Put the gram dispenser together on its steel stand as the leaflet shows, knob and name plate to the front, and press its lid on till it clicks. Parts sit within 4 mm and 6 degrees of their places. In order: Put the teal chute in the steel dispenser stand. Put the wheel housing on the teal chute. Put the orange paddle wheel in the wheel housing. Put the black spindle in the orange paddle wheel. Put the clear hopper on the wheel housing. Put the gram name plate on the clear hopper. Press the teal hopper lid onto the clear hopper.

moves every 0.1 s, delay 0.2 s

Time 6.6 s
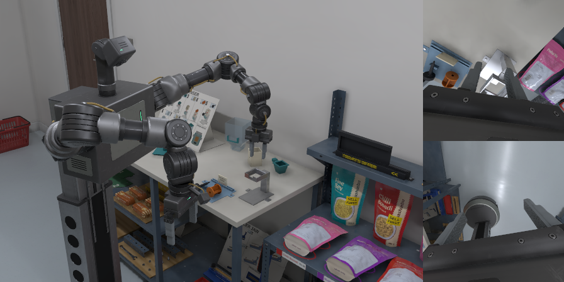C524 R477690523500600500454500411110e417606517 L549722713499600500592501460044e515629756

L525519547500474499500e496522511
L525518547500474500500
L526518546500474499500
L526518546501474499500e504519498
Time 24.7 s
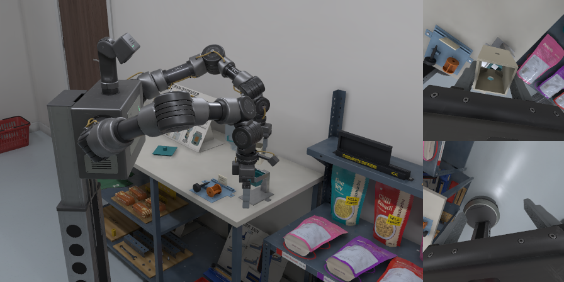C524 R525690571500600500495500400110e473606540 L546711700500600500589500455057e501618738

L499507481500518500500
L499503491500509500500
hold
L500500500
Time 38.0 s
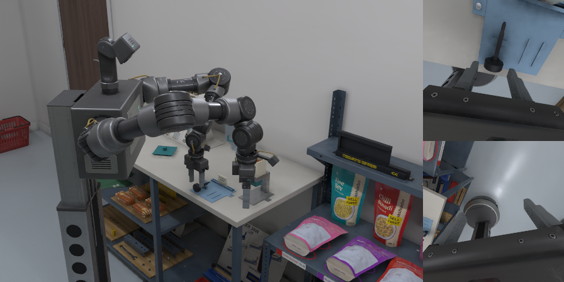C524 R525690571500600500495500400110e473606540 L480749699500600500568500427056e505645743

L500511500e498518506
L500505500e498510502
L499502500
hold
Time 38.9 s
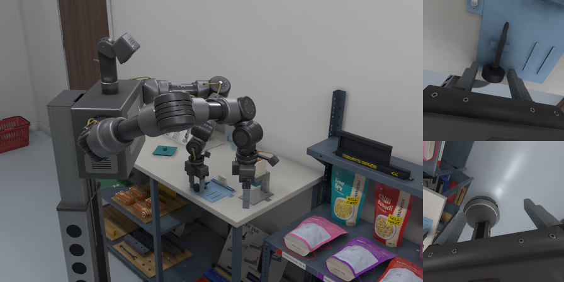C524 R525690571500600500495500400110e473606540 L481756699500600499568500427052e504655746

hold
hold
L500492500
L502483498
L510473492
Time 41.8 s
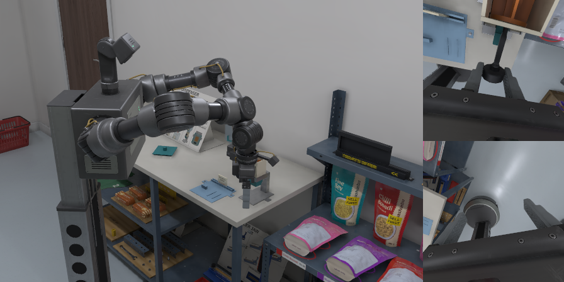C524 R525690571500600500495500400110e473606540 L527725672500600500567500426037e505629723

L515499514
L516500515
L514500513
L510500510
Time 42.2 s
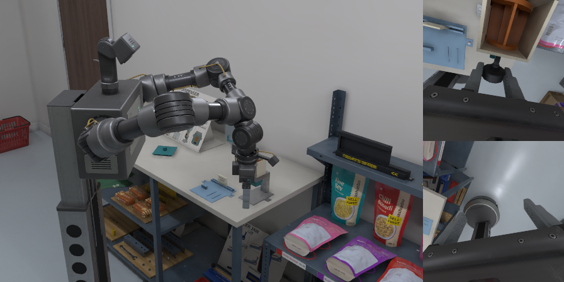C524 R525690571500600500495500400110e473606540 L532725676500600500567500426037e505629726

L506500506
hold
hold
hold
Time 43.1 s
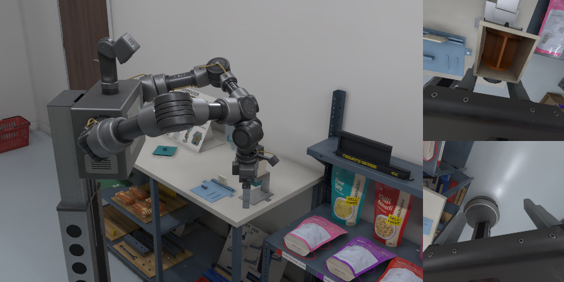C524 R525690571500600500495500400110e473606540 L537725681500600500568500426054e505629728

L499488499
L498476499
L496464500500499500500
L495461510500495500540
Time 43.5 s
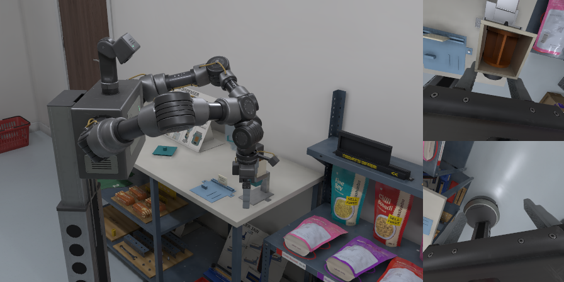C524 R525690571500600500495500400110e473606540 L537722681500600500567500426054e505628728

L496467527500489500540
L497477543500483501540
L498486554500479501537
L498495557500478500500
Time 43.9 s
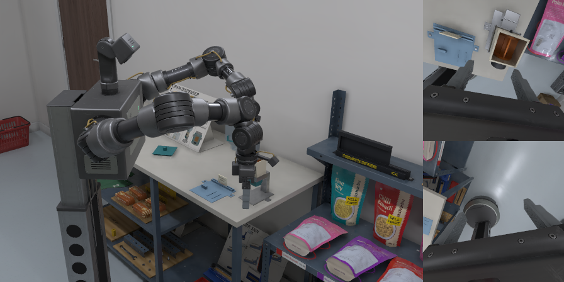C524 R525690570500600500495500400110e473606540 L535707687501600500575499434080e502619734

L498500558501477500500
L497503557501477500500
L497504558500477500500e482504541
L497505558500477500500
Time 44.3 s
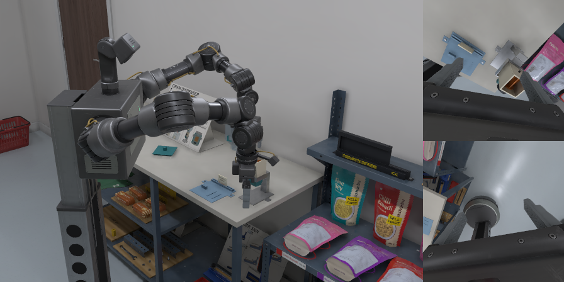C524 R525690571500600500495500400110e473606540 L535705711500600500592500461110e496618753

L498504558500477500500
L498504557500477500500
L498504557500478500500
L497505557501478500500
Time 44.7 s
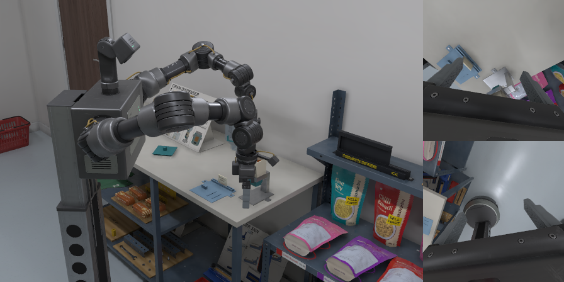C524 R525690571500600500495500400110e473606540 L534707735500600500600500494110e488621770

L497505557501477500500
L498504557500477500500
L498504558500477500500e484505518
L498505558501477500500
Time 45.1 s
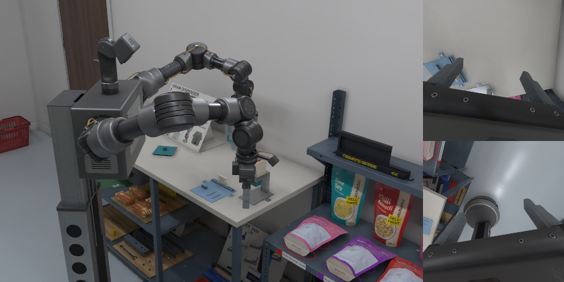C524 R525690571500600500495500400110e473606540 L533709759500600500596500527110e480625782

L498504557501478500500
L497504556500478500500
L498504557500477500500
L498505556501478500500
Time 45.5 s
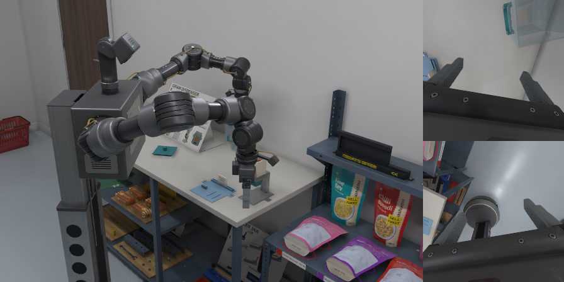C524 R525690571500600500495500400110e473606540 L533711783500600500582500557110e474627789

L498504554501479500500
L498503545501482500500
L499502532501487500500
L500501517501493500500
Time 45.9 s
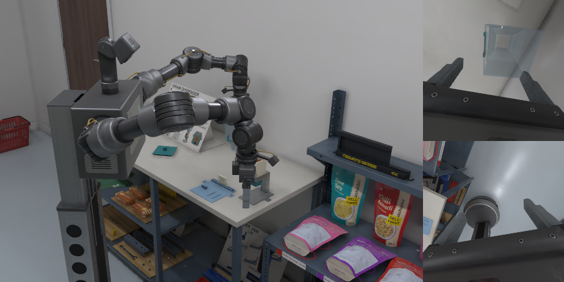C524 R525690571500600500495500400110e473606540 L532713807500600499561501579110e474631791

hold
hold
hold
L500503500
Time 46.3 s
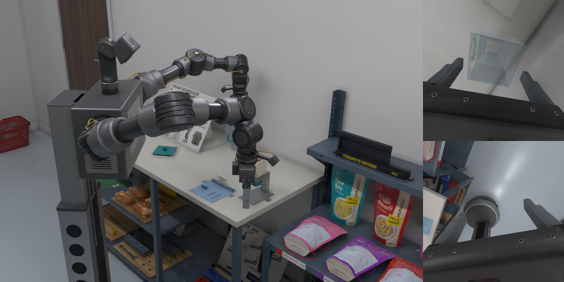C524 R525690571500600500495500400110e473606540 L532713813500600500553500585110e476634789

L500508500
L500515500
L500520500
L500523500
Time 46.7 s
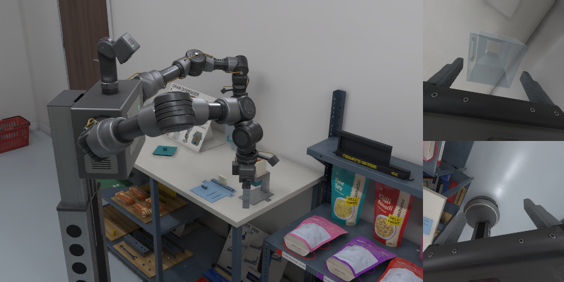C524 R525690571500600500495500400110e473606540 L532715813500600500553500585110e476634789

L500523500
L500517500
L500511500
hold
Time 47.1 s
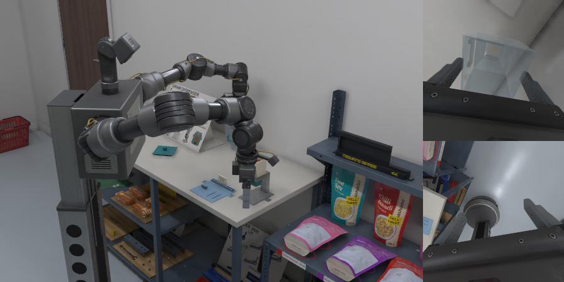C524 R525690571500600500495500400110e473606540 L532725813500600500553500585110e477639790

hold
hold
L500500500500500500460
L500500500500500500460
L500500500500500500460
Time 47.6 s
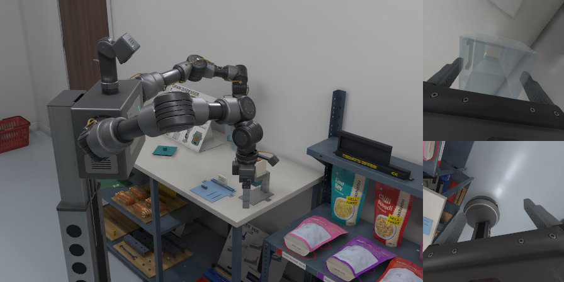C524 R525690571500600500495500400110e473606540 L532726813500600500553500585110e477641790

L500500500500500500460
L500500500500500500490
L500500500500500500490
L500500500500500500490
hold
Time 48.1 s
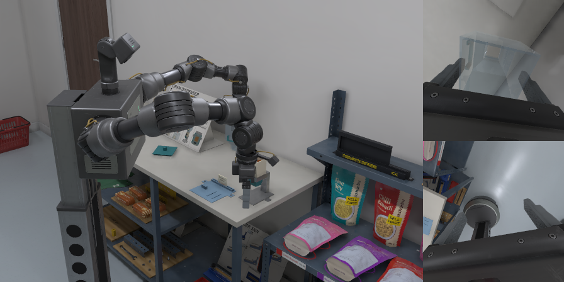C524 R525690571500600500495500400110e473606540 L532726813500600500553500585104e477641790

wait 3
L500493500
L500485498
L501474489
L502468477500501499500
L504468464500503500500
L504473455500503500500
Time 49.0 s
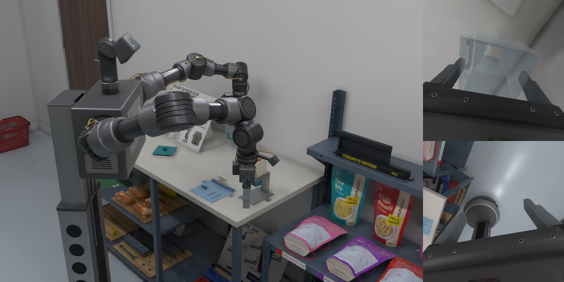C524 R525690571500600500495500400110e473606540 L532721812500600500553500585104e476638790

L506476450500503500500e500478494
L506477449499503500500e503475490
L506477449499503501500e507478486
L505477450500503500500e508477484
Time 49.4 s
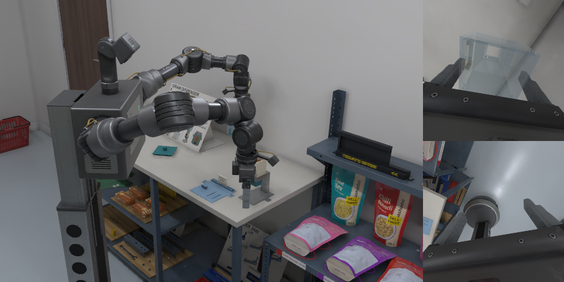C524 R525690571500600500495500400110e473606540 L534710794501600501556499583104e474629790

L505477449500504500500e509478482
L505476449499504500500e510477479
L506477449499503500500e511477476
L506477450500503500500
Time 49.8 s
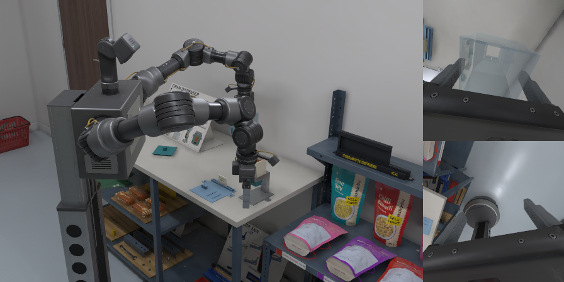C524 R525690571500600500495500400110e473606540 L536700773500600501560499580104e477620784

L505477450500503500500e512479472
L505476450500503500500e510477469
L505477450500503500500e510479468
L505477450500504500500e511483467
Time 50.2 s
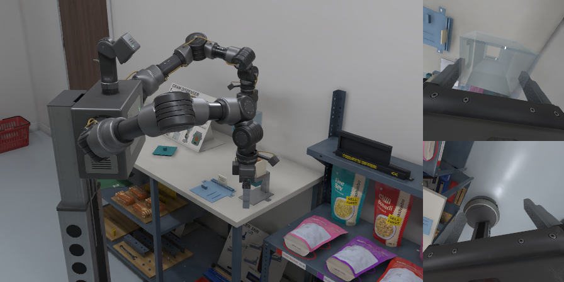C524 R525690571500600500495500400110e473606540 L538691752500600501564499577104e481611773

L506477450499504500500e510481464
L506477450499503500500e507479460
L506479449500503500500e508483459
L506483448500503500500e509489459
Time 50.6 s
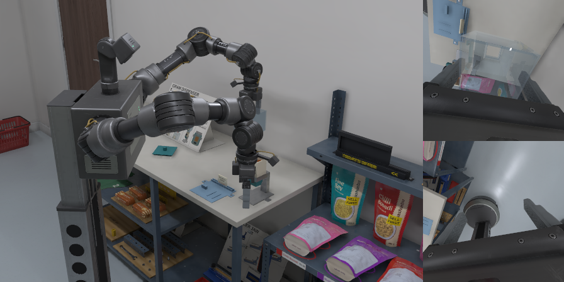C524 R525690571500600500495500400110e473606540 L540682731500600500568500574104e485602759

L506490447500504500500
L506497447500504500500
L506504449500503500500
L505508454500503500500
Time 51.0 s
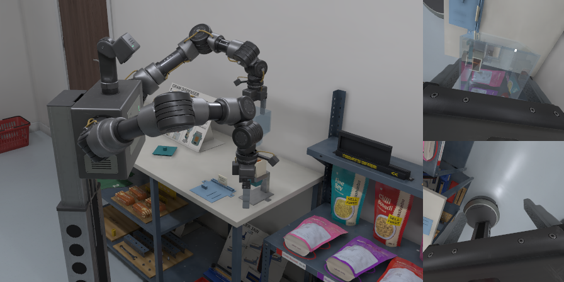C524 R525690571500600500495500400110e473606540 L543675710500600500571500570104e489597741

L504508465
L502505478499501499500
L500501490499501499500
L499500498
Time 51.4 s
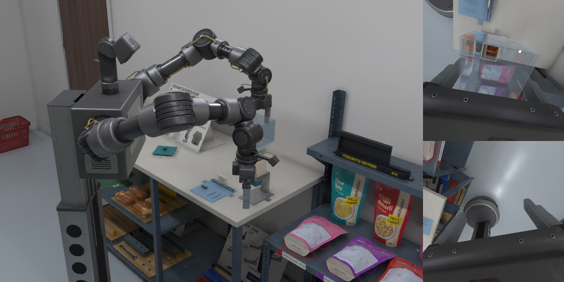C524 R525690570500600500495500400110e473606540 L545678691499600501574500568104e493600726

hold
hold
hold
L500501501
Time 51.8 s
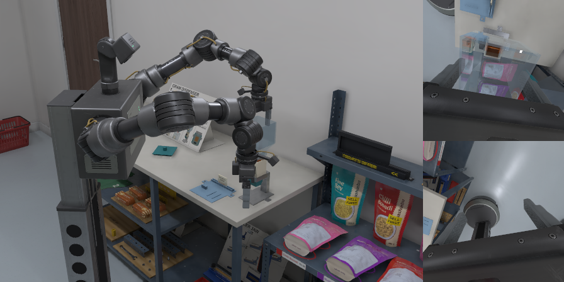C524 R525690571500600500495500400110e473606540 L545678688500600500574500567104e494600725

L500503502500499500500
L500506502
L500508500
L500508500
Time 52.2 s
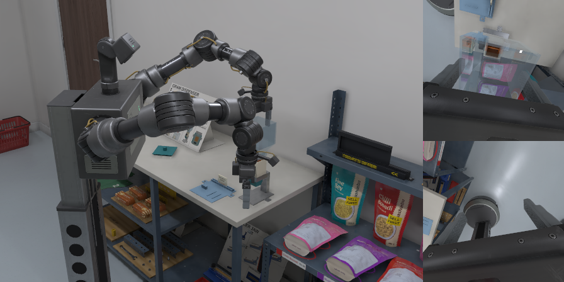C524 R525690570500600500495500400110e473606540 L545679688500600500574500567104e494601725

L500506500
L499503500
hold
hold
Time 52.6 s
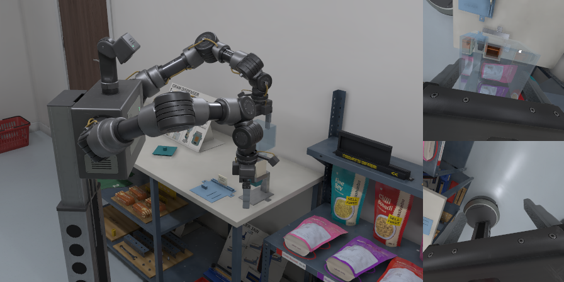C524 R525690571500600500495500400110e473606540 L545682688500600500574500567104e495603726

L500501500
hold
L500501500500500500510
hold
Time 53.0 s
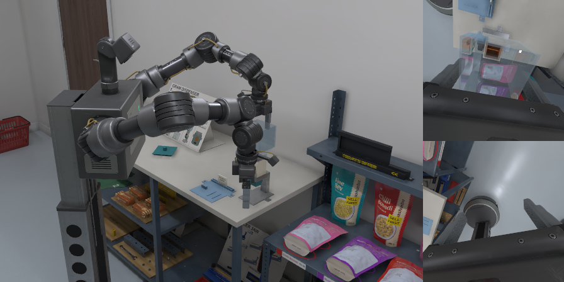C524 R525690571500600500495500400110e473606540 L545682688500600500574500567104e495603726

hold
hold
L500496500
L499489500
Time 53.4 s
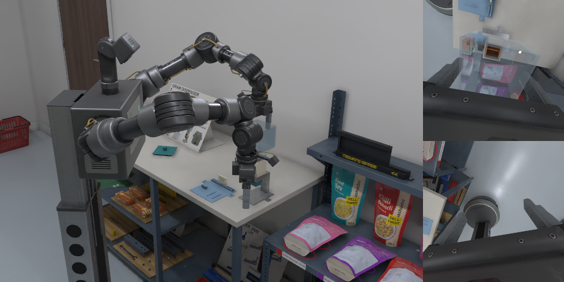C524 R525690571500600500495500400110e473606540 L545683688500600500574500567110e495603726

L499478500500501500500
L498466501500502500500
L491464504500510500466e483474496
L482474510500522500500e480474510
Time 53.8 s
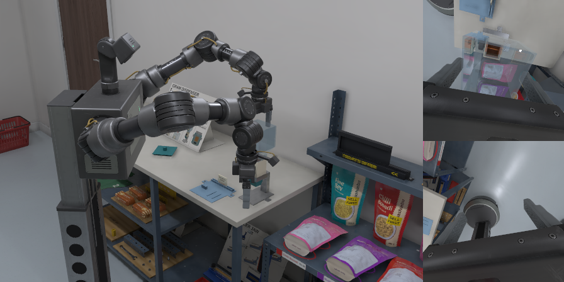C524 R525690571500600500495500400110e473606540 L545676689500600500574500567110e492598724

L474486516500531500500e480477524
L470494518500535501500
L469498519500536501500
L470500518500536500500
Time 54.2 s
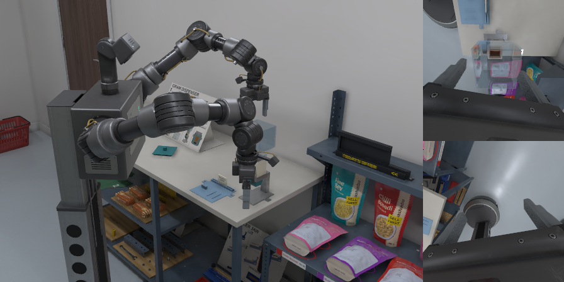C524 R525690570500600500495500400110e473606540 L539667692501600500590499545091e486590729

L470500517500536500500
L469500516500536501500
L471503516500534501500e488499527
L475508514500530501500e493505526
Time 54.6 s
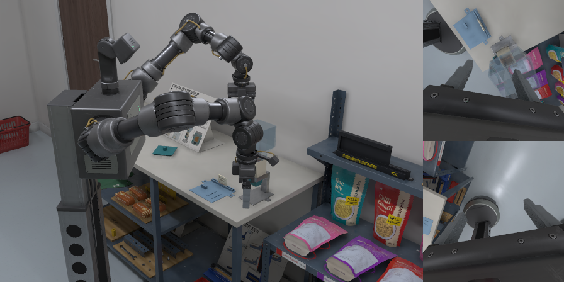C524 R525690571500600500495500400110e473606540 L526667700501600500600499494076e478585742

L482520511500522500500
L489535507500514500500
L493547504500509501500
L495552503500507501500
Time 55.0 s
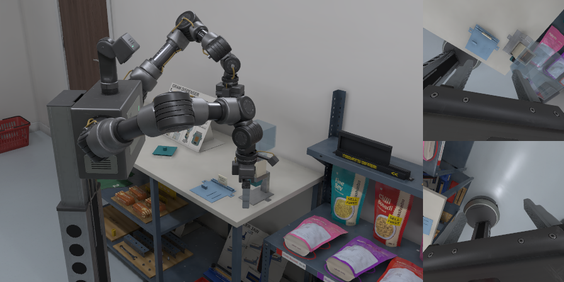C524 R525690571500600500495500400110e473606540 L516671706501600500588500452076e475586753

L494555503500506500500e524536509
L494555504500506500500e524538509
L494555504500507500500
L494554504500507500500e521540505
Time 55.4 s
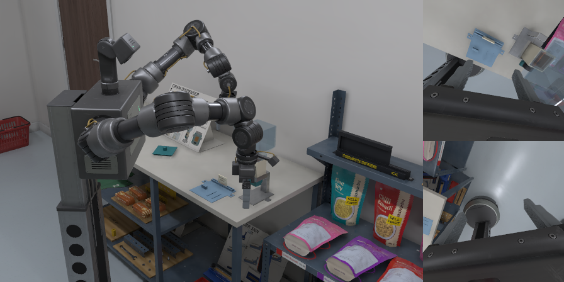C524 R525690570500600500495500400110e473606540 L513692707500600500582500442076e483598756

L494555503500507500500e520546507
L494554503500507499500
L495552503500507499500
L494551503500506500500
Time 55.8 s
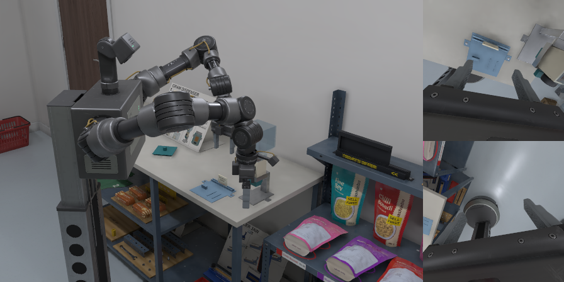C524 R525690571500600500495500400110e473606540 L511715709499600500575501434076e492615759

L495542503500505500500e509538503
L496529502500504500500e505531505
L498516501
L499506501
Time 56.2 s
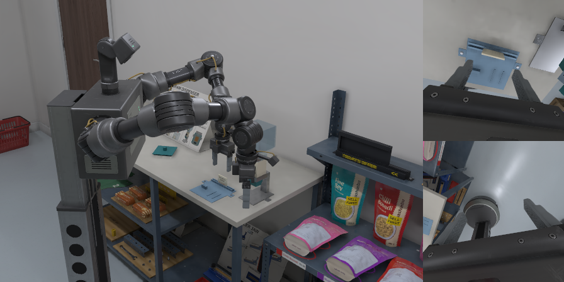C524 R525690571500600500495500400110e473606540 L508736710499600501569501428076e498631759

hold
hold
hold
L500503500
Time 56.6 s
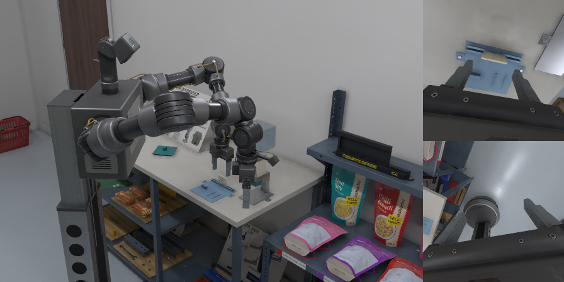C524 R525690571500600500495500400110e473606540 L508740710499600501568501427076e498636759

L500506500
L500512500499500499500
L500516500
L500519500
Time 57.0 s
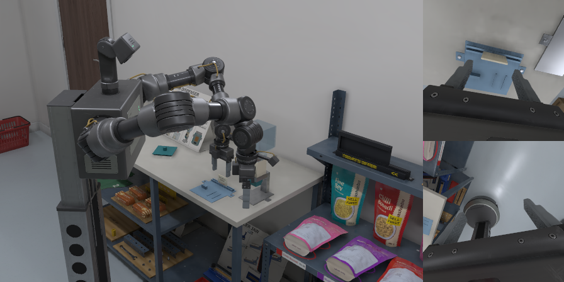C524 R525690571500600500495500400110e473606540 L508741710499600501568501427076e499637759

L500518500500501500500
L500514500
L500509500
hold
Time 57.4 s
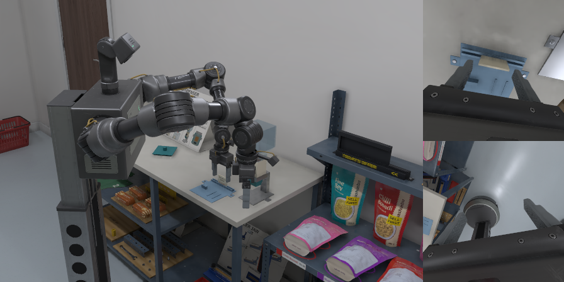C524 R525690571500600500495500400110e473606540 L508748710500600500568500426076e499643759

hold
L500500500
L500500500500500500460
L500500500500500500460
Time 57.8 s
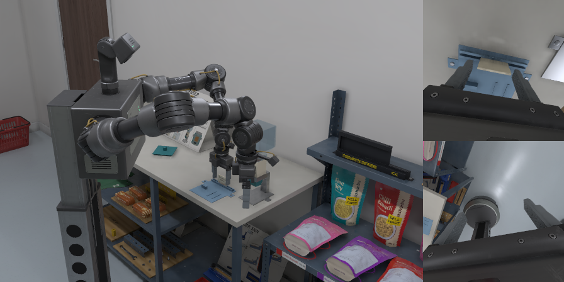C524 R525690571500600500495500400110e473606540 L508751710500600500567500426076e500645759

L500500499500500500460
L500500500500500500460
L500500500500500500460
L500500500500500500490
L500500500500500500490
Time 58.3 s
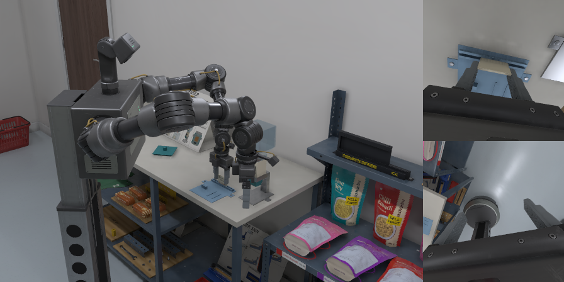C524 R525690571500600500495500400110e473606540 L508751710500600500567500426055e500645759

L500500500500500500490
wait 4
L499492500
L500483500
L500470499
L500459497
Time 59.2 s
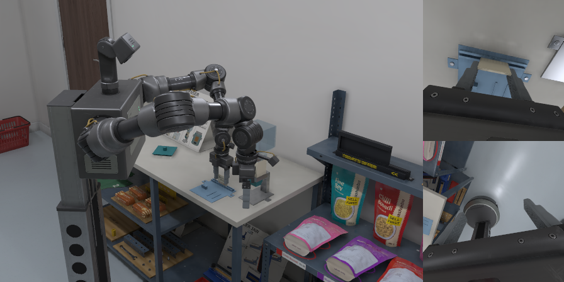C524 R525690571500600500495500400110e473606540 L508750710500600500567500426055e500644759

L500451493e494462499
L501447491e492458498
L502445490e490457497
L501445490
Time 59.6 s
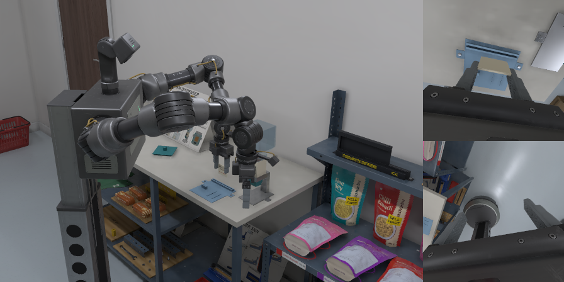C524 R525690571500600500495500400110e473606540 L508734709501600500567499426055e498632760

L501445490
L501446489
L502446487
L502448483
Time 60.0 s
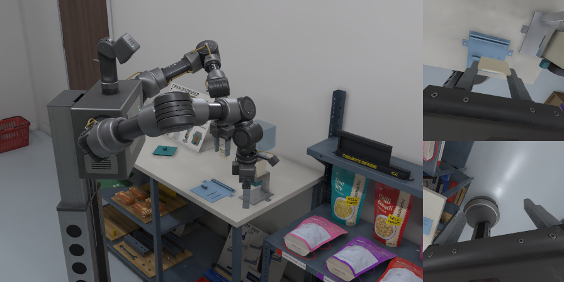C524 R525690571500600500495500400110e473606540 L509711705501600500567499426055e493616758

L504453473500500500500e491468477
L506459465
L510467465
L515474470
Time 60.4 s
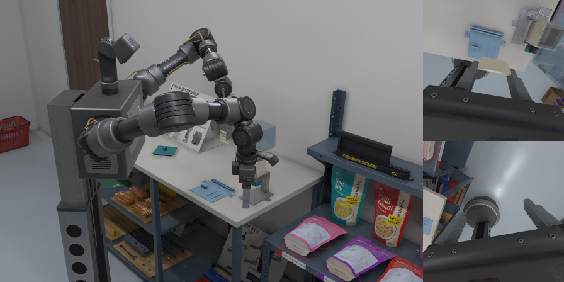C524 R525690571500600500495500400110e473606540 L510689697500600500567499426055e488602753

L522483478e498485470
L528492484e499488470
L535502484500500499500
L538510483
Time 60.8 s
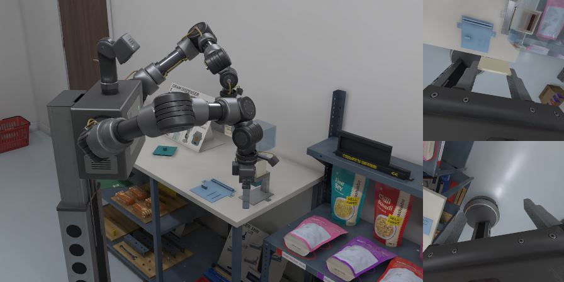C524 R525690570500600500495500400110e473606540 L515678684500600500567500426055e487594739

L533512485
L522509490
L510504496
hold
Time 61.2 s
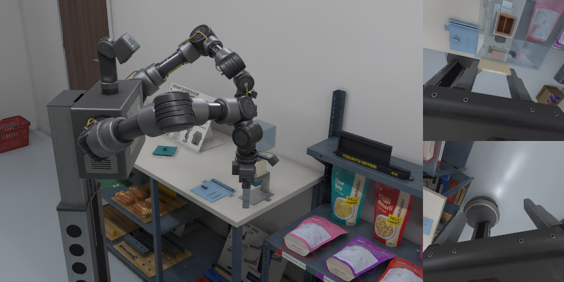C524 R525691570500600500495500400110e473606540 L531681677500600500567500426055e491597724

hold
hold
hold
L502502501501500502500
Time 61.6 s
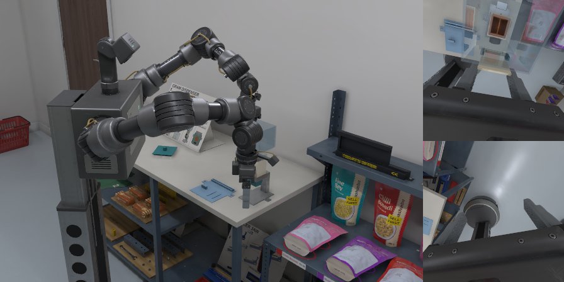C524 R525690571500600500495500400110e473606540 L532681677501600500567500426055e492597724

L503503503502500503500
L503504503502500503500
L502505502502500502500
L502505501500500500500
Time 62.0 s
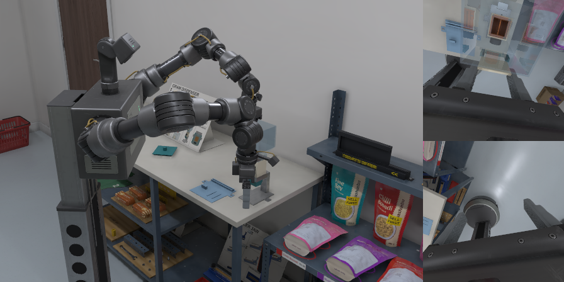C524 R525690571500600500495500400110e473606540 L533682677499600502567502426055e492598722

L501504500497500497500
L500503500
L499503501498500498500
hold
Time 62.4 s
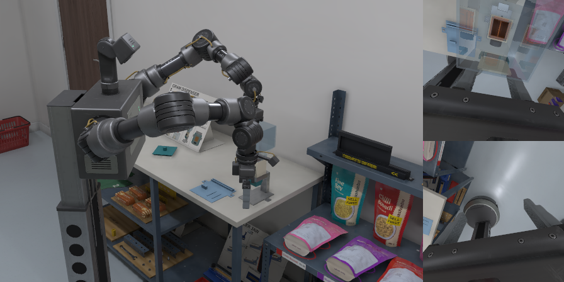C524 R525690570500600500495500400110e473606540 L534684677499600501567502426055e493599722

hold
hold
L500503500
L500505500
